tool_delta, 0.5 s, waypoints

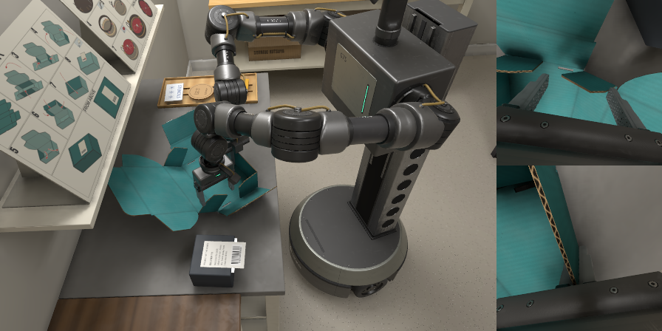R -104 928 861, -1 100 -1, 82 1 57, 3. L -144 857 662, -3 100 -1, -82 -3 -57, 91. Base. Camera 943, -4 74 67, 100 6 0

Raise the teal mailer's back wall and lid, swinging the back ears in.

R500501511498500502497 L500449498503500501481 B500500500
